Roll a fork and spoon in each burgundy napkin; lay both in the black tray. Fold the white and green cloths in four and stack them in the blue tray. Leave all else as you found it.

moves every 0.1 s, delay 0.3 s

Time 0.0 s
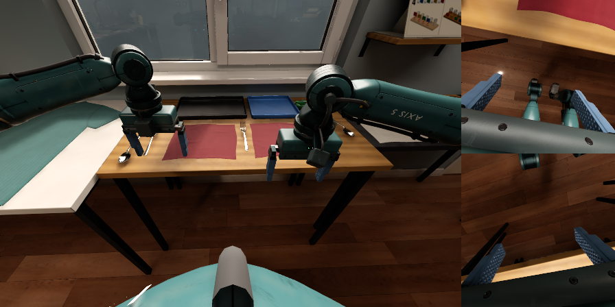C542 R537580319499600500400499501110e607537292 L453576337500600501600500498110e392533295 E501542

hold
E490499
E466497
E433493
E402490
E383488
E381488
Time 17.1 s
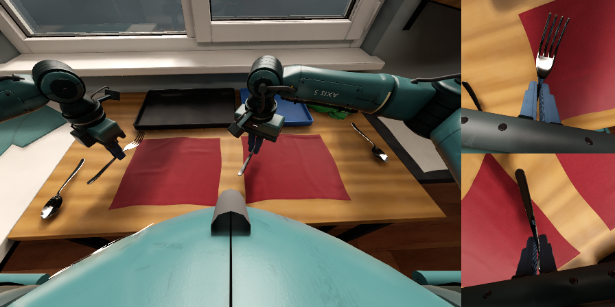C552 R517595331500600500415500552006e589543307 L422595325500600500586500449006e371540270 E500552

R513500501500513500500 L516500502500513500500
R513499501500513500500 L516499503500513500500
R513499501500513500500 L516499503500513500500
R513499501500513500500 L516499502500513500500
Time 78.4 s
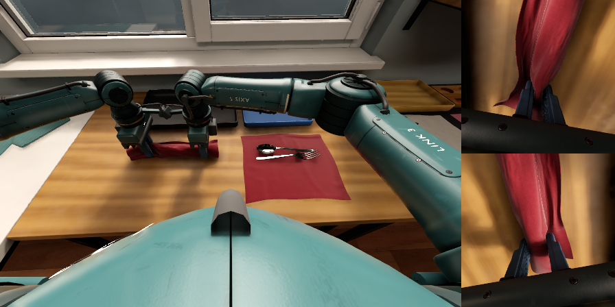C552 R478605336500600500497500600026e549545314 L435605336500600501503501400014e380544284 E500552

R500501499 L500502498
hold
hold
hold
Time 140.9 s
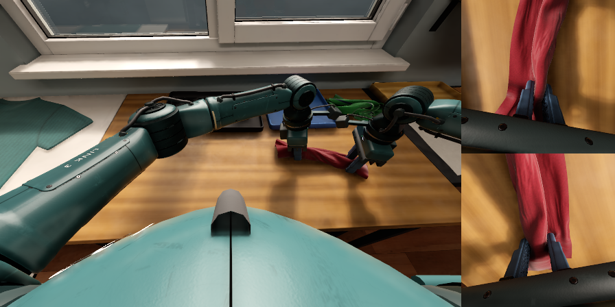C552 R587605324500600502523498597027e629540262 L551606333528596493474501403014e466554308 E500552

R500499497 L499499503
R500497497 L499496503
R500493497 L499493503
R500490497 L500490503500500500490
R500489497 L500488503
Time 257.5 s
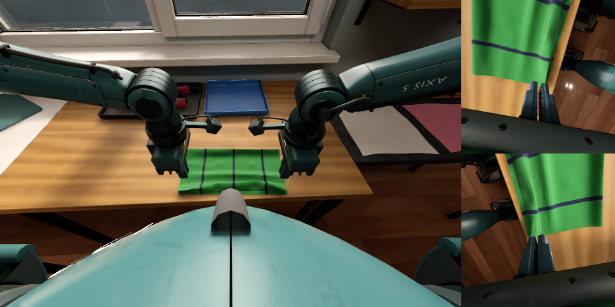C552 R530592307500600500500500600003e598510296 L471592308500600499500499400004e400518300 E500552

R490514497 L517510500
R494514494e490505507 L516511499
R498515492e493504505 L511513496
R500514490 L504515492
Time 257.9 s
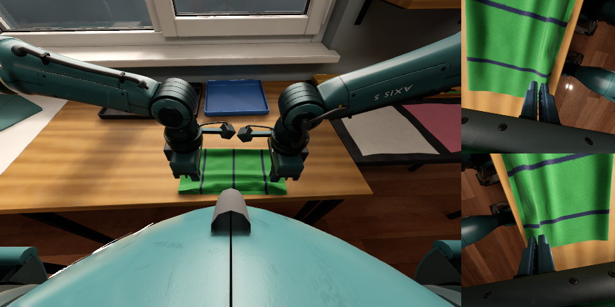C552 R525598307500600500500500600003e593513301 L479596308500600499500499400004e408520305 E500552

R500510486 L501515489
R500505483 L500513486
R500502483 L500508483
R500499484 L499502481500500500497e504498501
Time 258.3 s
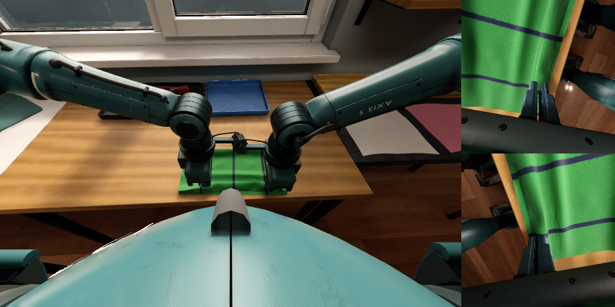C552 R524604303500600500500500600003e590514303 L483602306500600499500499400004e411524307 E500552

R500492490 L499496485
R500486496 L500490491500500500504
R500483502 L500485496
R500484506 L500482501
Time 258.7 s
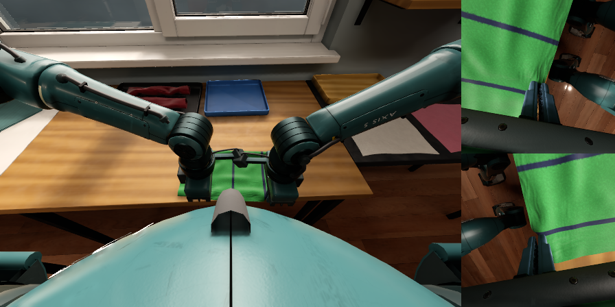C552 R524605296500600500500500600003e590514303 L483605298500600500500500400000e412524308 E500552

R500487510 L500484508
R500490514 L500488515
R500492516 L500490517
R500492515 L500491516
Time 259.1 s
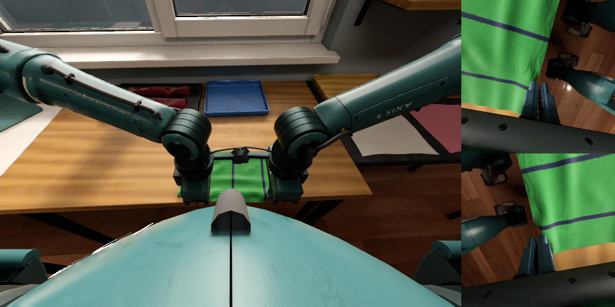C552 R524598298500600500500500600003e592511301 L483598297500600500500500400004e411520307 E500552

R500493512 L500493513
R500494510 L501494511
R500496508 L501495509
R500497506 L500497506
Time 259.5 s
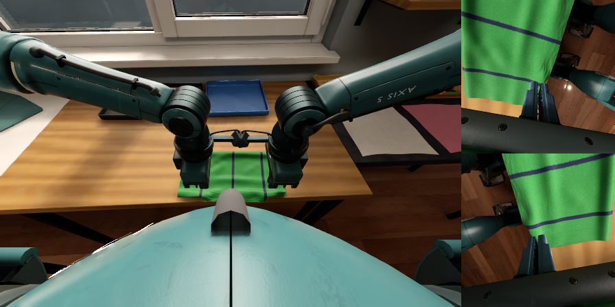C552 R524594304500600500500500600003e593510300 L483594304500600499500499400004e410519306 E500552

L500499503
hold
hold
R500500502500502500539 L500500499501499500538
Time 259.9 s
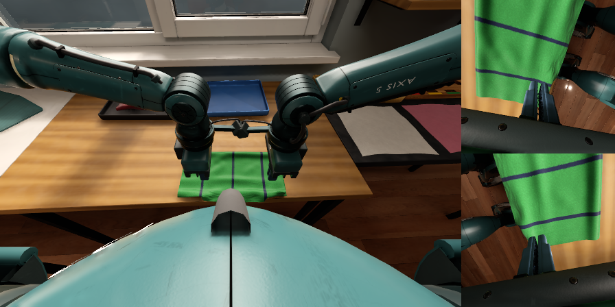C552 R524592307500600500500500600003e593510300 L483592308500600499500499400004e410519306 E500552

R499500504500503500500 L500500499501497500500
R499500506500505500500 L501500499500495500500
R499500507499507499500e495497501 L501500499500493500500
R498500509499509499500 L501500499501491500500e502496499
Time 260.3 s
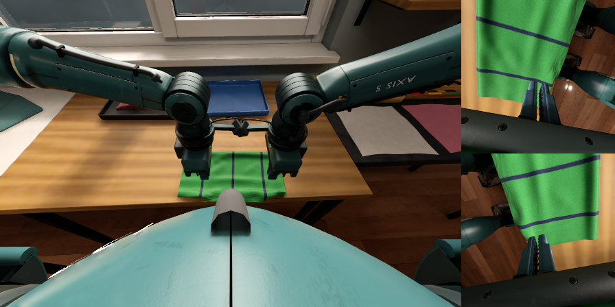C552 R524592308500600500502500600013e593510300 L483592308500600500502500400014e410519306 E500552

R497500512500510500500 L501500498501490500500
R498500514500511500500 L502499498501488500500
R497500515499513500500 L503499498501487500500
R497500516499514499500 L503499498501486499500
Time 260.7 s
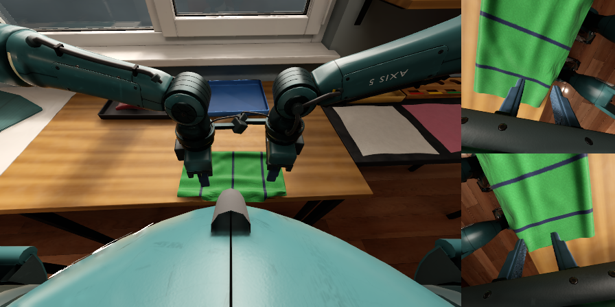C552 R523591311500600499513501599042e591509300 L483592307500600501513501401042e411517305 E500552

R497500516499515499500 L502500498501485499500
R497500516499515500500 L502500498501485500500
R497500517500515500500 L502499497501485500500
R497500517500515499500 L502499497501485500500
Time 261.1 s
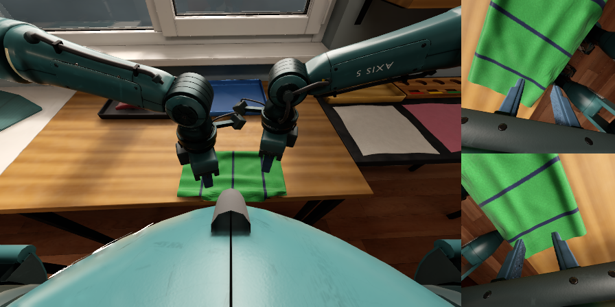C552 R522591318501600498533502594042e589509302 L484591306501600503533502406042e411516306 E500552

R496500516499514499500 L502500497501486500500e504496501
R496500516499514500500 L503500498501486499500
R497500516499515500500 L503499498501485499500
R495501513500515499500 L503500498500485500500
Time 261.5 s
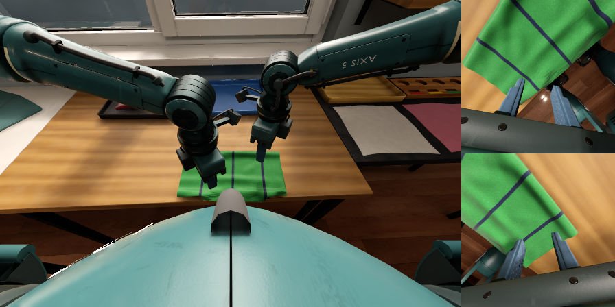C552 R520591326501600496554503584042e585510304 L485591305500600504554503416042e413515306 E500552

R492501510500515499500e488496503 L505501499500485500500
R490501505499514499500 L507501499501486499500e509496502
R488501502499514499500 L508501500501486499500
R488502500500515499500 L509502500501485499500
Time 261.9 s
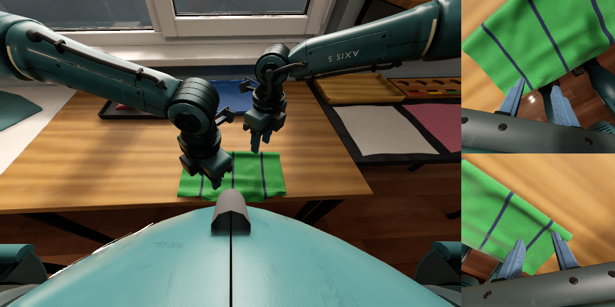C552 R518591332500600495572504570042e581510306 L487591304500600505572504430042e415514307 E500552

R488502500500515499500 L509502500501485499500
R487501500499514499500 L508501500501485499500
R487501500499514499500 L508502500501486499500
R488502500499515499500 L509502500501486499500
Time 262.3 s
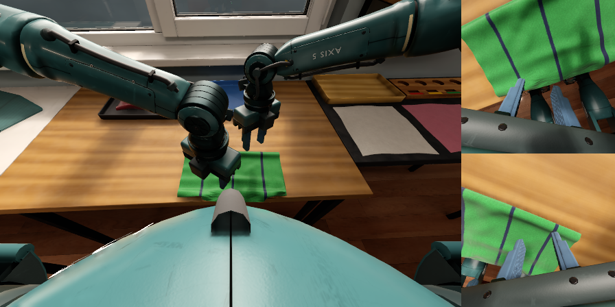C552 R513592333500600493586503552042e575510307 L490592304500600506586503449042e420514308 E500552

R488502500499515499500 L509502500501485499500
R487502500499515499500 L509501501501485499500
R487501500500514499500 L508501500501486498500
R488501500500514499500 L508502500502486498500e509498501
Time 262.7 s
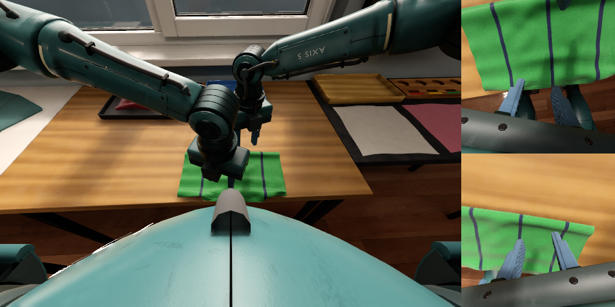C552 R508593333500600491595502531042e570510309 L494593304500600508595502469042e424514309 E500552

R489502501499513499500 L508503500501487499500e511497501
R491506501499510499500 L506506501501490500500
R494511500500508499500 L504512500501493500500
R496515499 L502517499500496499500
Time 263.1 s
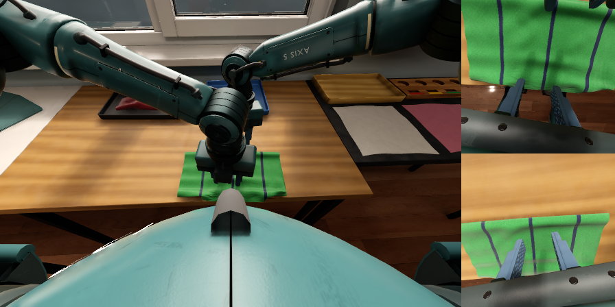C552 R501594333500599490600501507042e564510310 L498594304500600510600500493042e428513310 E500552

R499518500500501500500 L500518500
R500517500 L500516501
R500512500 L501512500
R500506500 L500507499
